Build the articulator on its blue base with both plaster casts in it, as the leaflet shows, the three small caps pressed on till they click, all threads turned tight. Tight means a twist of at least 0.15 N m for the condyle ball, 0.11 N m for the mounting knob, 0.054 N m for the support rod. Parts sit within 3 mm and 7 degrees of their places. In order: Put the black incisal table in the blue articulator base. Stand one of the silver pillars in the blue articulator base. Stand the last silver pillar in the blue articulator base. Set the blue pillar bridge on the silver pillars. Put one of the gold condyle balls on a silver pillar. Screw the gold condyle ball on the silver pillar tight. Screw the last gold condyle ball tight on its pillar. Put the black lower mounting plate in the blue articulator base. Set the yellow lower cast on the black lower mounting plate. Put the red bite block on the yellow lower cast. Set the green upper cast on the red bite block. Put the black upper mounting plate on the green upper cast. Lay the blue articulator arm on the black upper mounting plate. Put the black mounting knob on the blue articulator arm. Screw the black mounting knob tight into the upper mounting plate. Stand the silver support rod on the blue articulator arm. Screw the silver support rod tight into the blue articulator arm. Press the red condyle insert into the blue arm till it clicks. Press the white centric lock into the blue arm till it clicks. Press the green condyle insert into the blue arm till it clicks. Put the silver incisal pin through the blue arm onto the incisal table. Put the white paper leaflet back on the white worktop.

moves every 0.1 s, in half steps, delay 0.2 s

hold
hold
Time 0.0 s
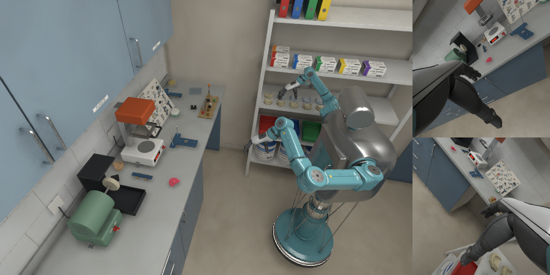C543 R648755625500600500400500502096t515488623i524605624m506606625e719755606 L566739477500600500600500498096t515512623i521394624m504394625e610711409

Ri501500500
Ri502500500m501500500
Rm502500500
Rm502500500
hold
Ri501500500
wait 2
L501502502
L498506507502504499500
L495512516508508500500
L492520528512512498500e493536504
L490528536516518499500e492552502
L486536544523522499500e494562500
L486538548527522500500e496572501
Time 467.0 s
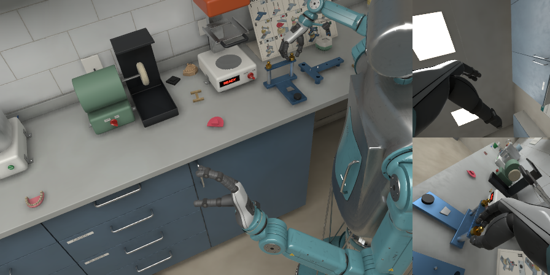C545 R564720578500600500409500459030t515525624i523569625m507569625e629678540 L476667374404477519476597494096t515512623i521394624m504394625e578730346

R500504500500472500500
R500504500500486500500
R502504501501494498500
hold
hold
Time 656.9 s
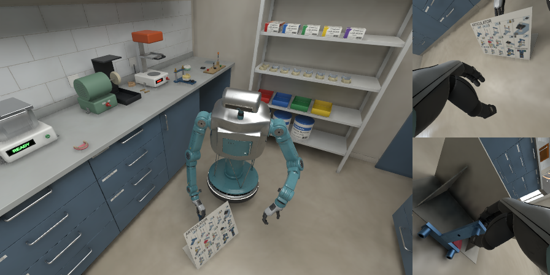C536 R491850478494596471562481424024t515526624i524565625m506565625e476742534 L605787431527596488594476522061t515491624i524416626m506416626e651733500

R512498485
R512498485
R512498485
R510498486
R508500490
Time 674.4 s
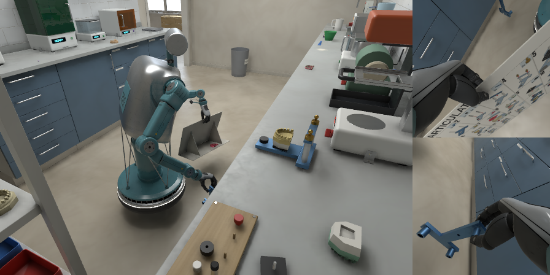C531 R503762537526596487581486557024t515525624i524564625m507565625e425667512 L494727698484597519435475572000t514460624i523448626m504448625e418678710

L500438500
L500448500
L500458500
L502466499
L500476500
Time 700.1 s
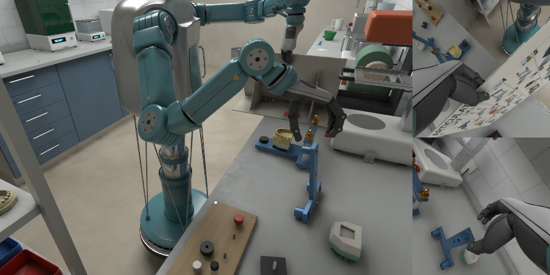C531 R560573377521597486598479501056t515511624i524582625m506582625e471574390 L582565509532582546536444575000t515461624i524448625m507448625e553527567

R502498499504470507500
R502498499504470507500
R501498497502470508500
R501496497502470508500
R501496497502470508500
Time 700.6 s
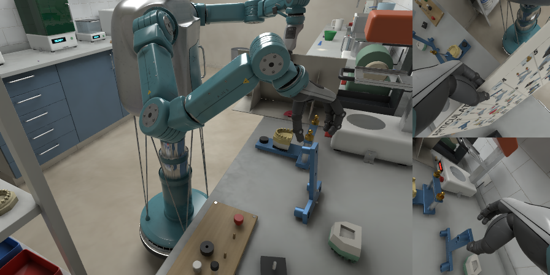C531 R560572377517598495595485529056t515511624i524582625m506582625e474568387 L582565509532582546536444575000t515461624i524448625m507448625e553527567

R502498496501470509500
R503498498501470509500
R503498498500470507500
R502500496500470507500
R503500498501470509500
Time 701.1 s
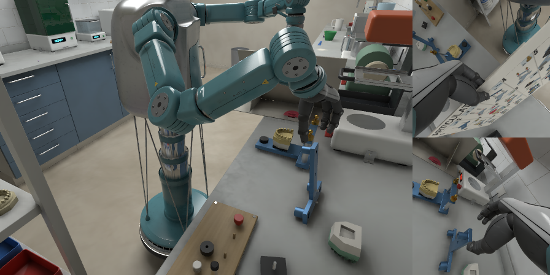C531 R560572376510599500584492554056t515511624i524582625m506582625e482560385 L582565509532582547536444575000t515461624i524448625m507448625e553527567

R503500498501470509500
R503500498498470508500
R503500498498470508500
R502498499497472506500e528464500 Lt504474488i497510496
R500498500498484504500
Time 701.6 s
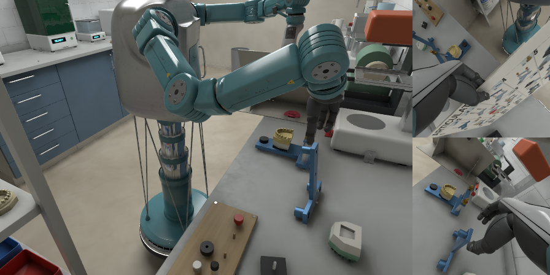C531 R561572376502600501565498576056t515511624i524582625m506582625e492553386 L582565509532582547536444575000t515461624i524448625m507448625e553527567

hold
hold
R502500499500500500500
L500498500
hold
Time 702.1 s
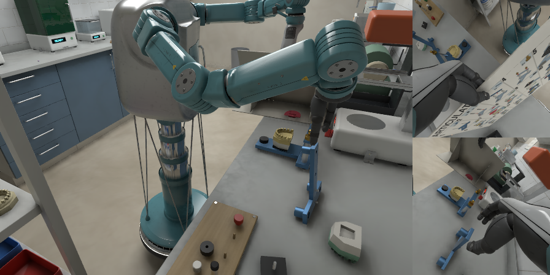C531 R561571376500600500557500582056t515511624i524582625m506582625e494549386 L582565509532582547536444575000t515461624i524448625m507448625e553527567

hold
Rt500498500i498504501m500495498
Rt500491501i496512502m499482489
Rt501483500i495515501m499469473
Rt501482499i494517498m500469461
Rt500486498i495511497m502482464
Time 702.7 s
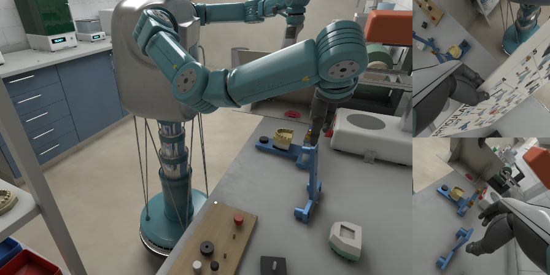C531 R561571376500600500557500582061t515501625i521594627m505561612e494549386 L582565509532582547536444575000t515461624i524448625m507448625e553527567

hold
hold
Rm500500497
hold
hold
hold
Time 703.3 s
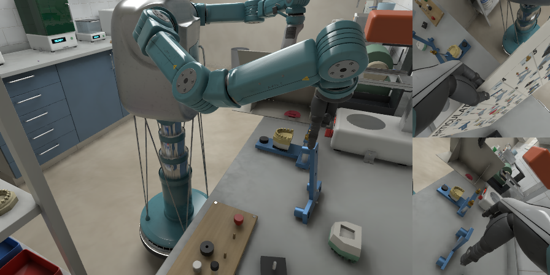C531 R561571376500600500557500582070t515488623i516602625m506544575e494549386 L582565509532582546536444575000t515461624i524448625m507448625e553527567

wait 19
Li498510496m498511494
hold
hold
Li497508497m501508496
hold
hold
Li497510496m500511494
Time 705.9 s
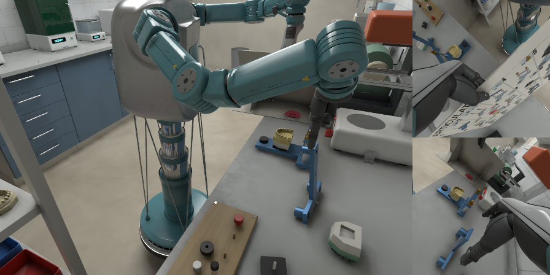C531 R561571375500600500557500582070t515488623i516602625m506544575e494549386 L582565509532582546536444575000t515460624i525448626m505448625e553527567

hold
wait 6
R499506503t500509501i499496500
R499514503t500514501i499491500e490502494
R498516501t500515501i500490500e487500494 Lt502476489
R498516501t500513500i500493499e491502496
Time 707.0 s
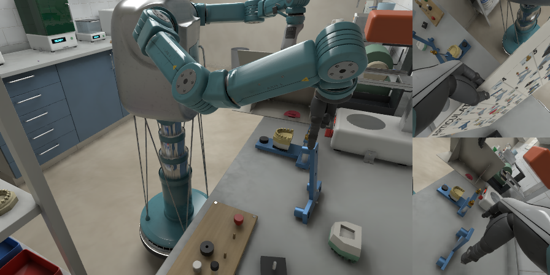C531 R561573376500600500557500582059t515496624i515596626m506544575e493550385 L582565509532582546536444575000t516460624i525447626m506448625e553527567

R500516500t500513500i500492499e494504497
R500516500t500506500i500489500
R500516500t500505500i500495500
R500514500t500503500i500495500
R500514500t500503500i500497500
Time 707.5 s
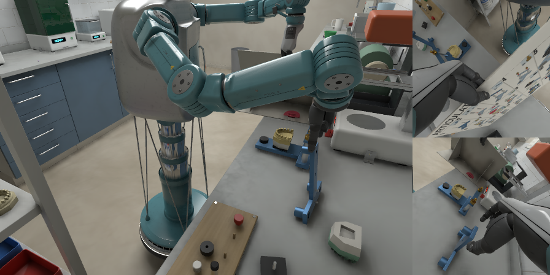C531 R561577376500600500557500582036t515511624i515581626m506544575e491551385 L582565509532582547536444575000t516460624i525447626m506448625e553527567

R500516500t500499500i500499500
R500516500t501507499i501492499m500500498
R500514500t500501500i500499500m500500499
R500508500t500506500i500494500
Rt500499500i500503500m500500501
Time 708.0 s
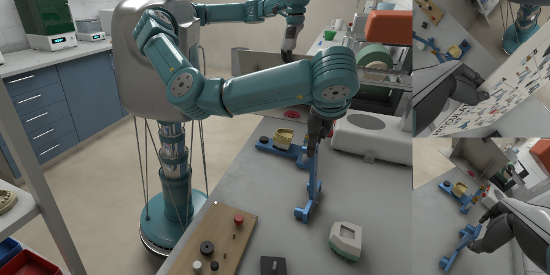C531 R561581376500600500557500582028t516517624i516575625m506544574e491553385 L582565509532582546536444575000t516460624i525447626m506448625e553527567

hold
hold
Rt500502500i500497500
Rt500509500i500490500
Rt500511500i500489500
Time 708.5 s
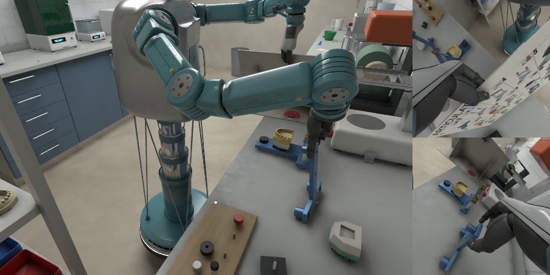C531 R561582376500600500557500582029t515516624i515577625m506544574e491553385 L582565509532582546536444575000t516460624i525447626m506448625e553527567

Rt500502500i500499500
Rt500504499i500497499m500500498
Rt500509498i501492498m500500497
R498502501t500511498i501489498m500500497 Li496511496
R495500503t501512498i501489498m500500497
R491500508m500500497
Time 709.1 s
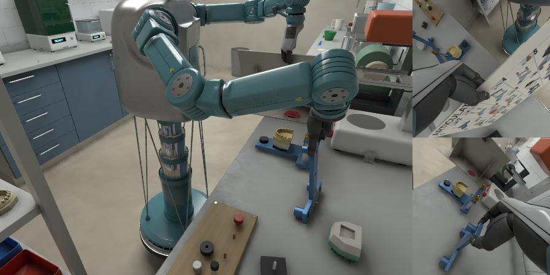C531 R561582376500600500557500582017t515524624i516568625m506544572e490553385 L582565509532582546536444575000t516460624i525448626m506448625e553527567

R489502509t501513497i501488497m500500497
R487502510m500500497
R484502512m500500497
R480504514
R470508520m500500497 Li497512495
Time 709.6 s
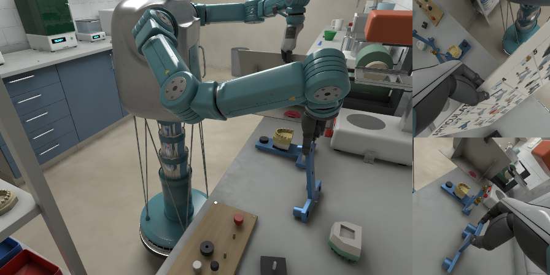C531 R558582378500600500557500582016t515525624i515568625m507544567e486555384 L582565509532582546536444575000t515460624i524448626m506448625e553527567

R462512527
R461514528
R464516526m500501498
R462522527
R456528532
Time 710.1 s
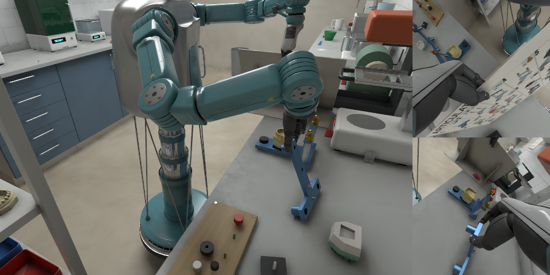C531 R548585385500600499557500582017t515525624i515568625m507544564e473558381 L582565509532582546536444575000t515460624i524448626m506448625e553527567

R458532531 L500498500502500499500
R462534527
R466534525
R467538524
R469544523
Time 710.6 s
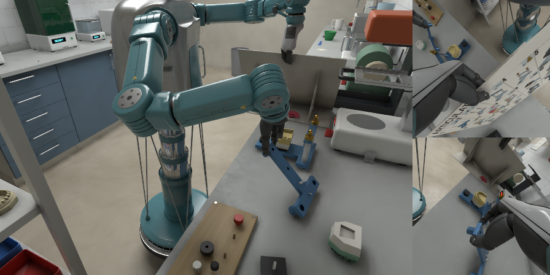C531 R538593392500600500557500582017t515525624i515568625m507545563e459561381 L582565509532582547536443574000t515460624i524448626m506448625e553527567

R469550523
R476546519
R480542514t500512497
R484542512
R485546511
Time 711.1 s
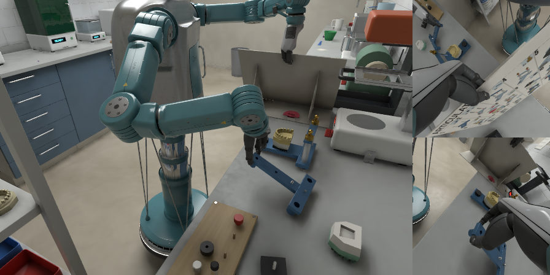C531 R530605397500600500557500582017t515525624i515568625m507545563e450567385 L582565509532582547536443574000t515460624i524448626m506448625e553527567

R489538509
R492530507
R496520505
R497514502
R498512501
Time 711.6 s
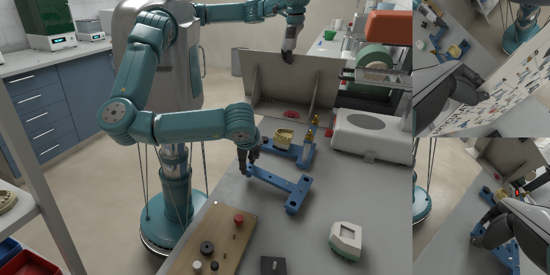C531 R528615400500600500557500582017t515525624i515568625m507545563e447571388 L582565509532582547536443574000t515460624i524448626m506448625e553527567

R498512501
R498508501
hold
hold
hold
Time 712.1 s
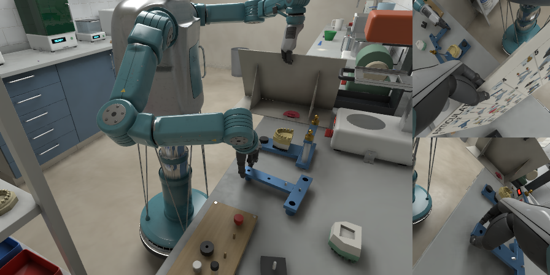C531 R527617400500600500557500582018t515524624i515569625m507545563e447572389 L582565509532582547536443574000t515460624i524448626m506448625e553527567

hold
Rt500509498i502491498
Rt500503500i501497500
Rt500499500i500501500
Rt500499500
Rt500498500i500502500
Rt500498500i500502500
Rt500495500i500506500m500499502 Lt501476489
Rt500489500i500511500m500499506
Rt500489500i500511500m500498507
Rm500499507
Rm500500505
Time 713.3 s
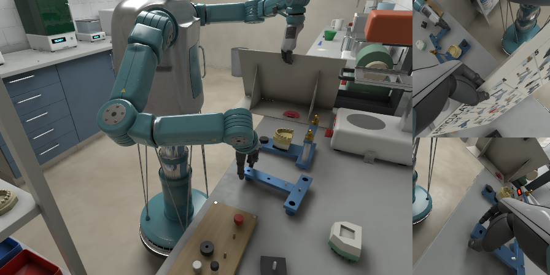C531 R527617400500600500557500582034t515513624i515581625m507543568e447572389 L582565509532582547536443574000t515460624i524448626m506448625e553527567

Rm500501504
hold
hold
R500496500
R500478500
R501454502
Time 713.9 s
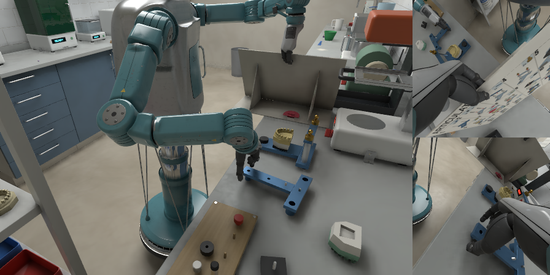C531 R527617400500600500557500582039t515509624i515584625m507544574e447572389 L582565509532582547536443574000t515460624i524448626m506448625e553527567

R503430510
R508418525
R516430555500498500500
R525452583503496501500
R531468598503496501500
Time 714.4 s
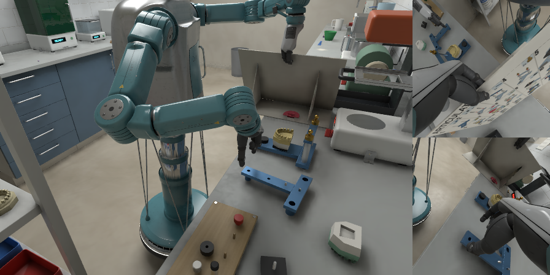C531 R529601404500600499557500582039t515509624i515584625m507544574e449567385 L582565509532582547536443574000t515460624i524448626m506448625e553527567

R534476603502496499500
R532480604500496500500
R535482604502496499500e576530519
R543488602502496499500e587542535
R552498597502496499500e593544545
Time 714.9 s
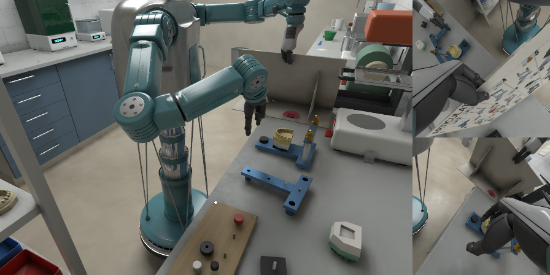C531 R536593431499600499554501584039t515509624i515584625m507544574e466568386 L582565509532582547536443574000t515460624i524448626m506448625e553527567

R564512586
R575524577502496499500
R579530572
R580532569501496497500
R580532569501496497500
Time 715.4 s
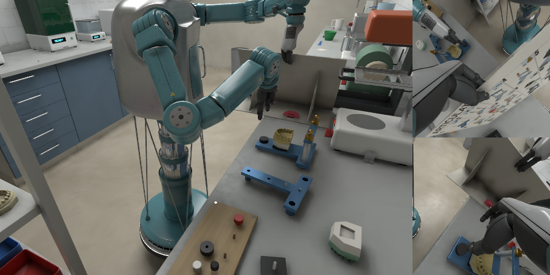C531 R552596455499600500551500586039t515509624i515584625m507544574e490578401 L582565509532582547536443574000t515460624i524448626m506448625e553527567

R580532569 Li496513494m500510495
R578532566499498498500
R572532560499496498500
R558526547
R540518532 Li496512495m498511495
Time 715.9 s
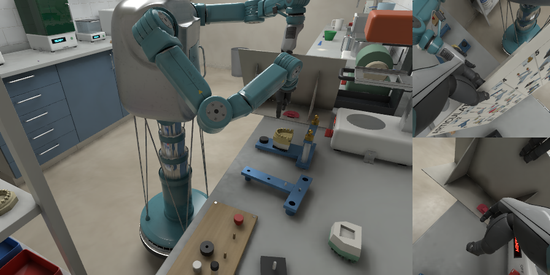C531 R573604474499600500548501588039t515509624i515584625m507544574e508579419 L582565509533582547536443574000t515460624i525448626m508448625e553527567

R521510516501500497500
hold
hold
hold
hold
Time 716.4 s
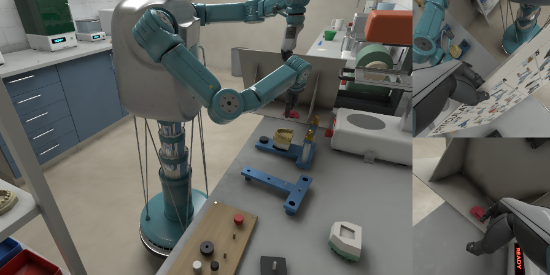C531 R580608480500600500547500588039t515509624i515584625m507544574e512578424 L582565509533582547536443574000t515460624i524448626m508448626e553527567

R500500500i500501500 Lt502476489m497512493
Rt500498501i501504501m499500505
Rt500491501i504511501m499501521
Rt500484500i505514501m498522542
Rt500483498i506516498m500555543
Rt500488498i506511498m501553527
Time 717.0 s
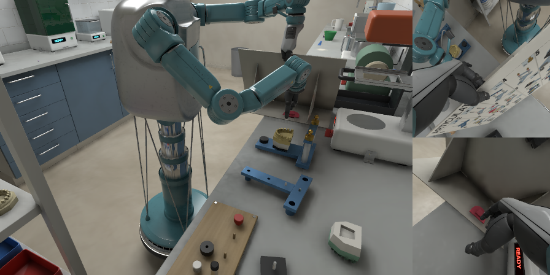C531 R580608480500600500547500588056t515500625i518595626m505547599e511578424 L582565509533582547536443574000t515461624i524448626m509448625e553527567

Rm502538507
Rm501517499
hold
Rt500502501i500495501m500497500
Rt500508501i500489501m500489500
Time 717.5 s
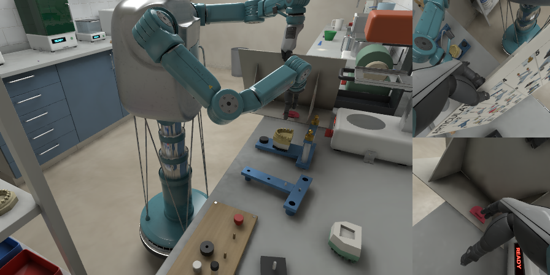C531 R580608480500600500547500588096t515488623i524606624m506605625e511578424 L582565509532582547536443574000t515461624i524448626m509448625e553527567

Rt500511501i500486500m500487500
Rt500513501i500489500m500488500
Ri500495500m500495500
Ri500497500m500497500
Ri500499500
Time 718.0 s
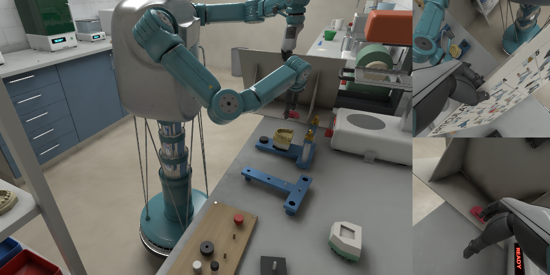C531 R580608480500600500547500588071t515503626i524590625m506590625e511578424 L582565509533582547536443574000t515461624i524448626m509448625e553527567

Rt500498500i500497500m500496500
Rt500500499i500499500m500499500
Rt500501500i500499500 Lt503475489i497511495m496512493
Rt501507500i500497500m500498500
Rt501500500i500501500m500501500 Lm499510495
R501500502t500501500 Lm503505498
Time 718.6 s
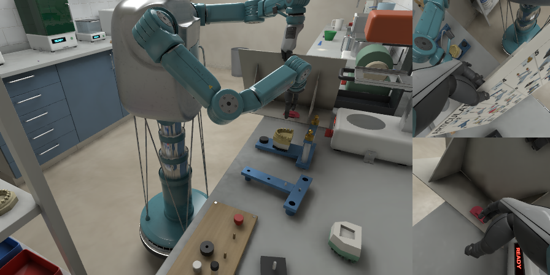C531 R580608480500600500547500588067t515505625i524586625m506587625e511578424 L582565509532582547536443574000t514461624i524449625m502449625e553527567

R508506514t500499500
R513512527 Lm501509496
R517514534 Lt503476489m500511495
R517514534
R517514534 Lm499512494
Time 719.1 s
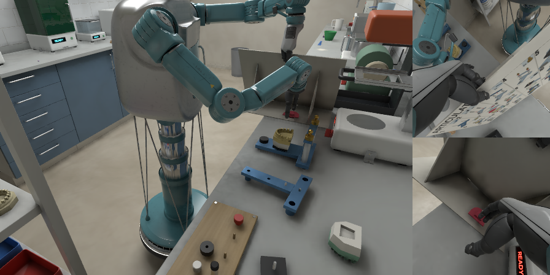C531 R583610485500600500547500588068t515505625i524588625m506588625e514578428 L582565509533582547536443574000t515460624i524448626m506447626e553527567

R520514535500502500500
R520512535
R518512536
R519508537
R521506536
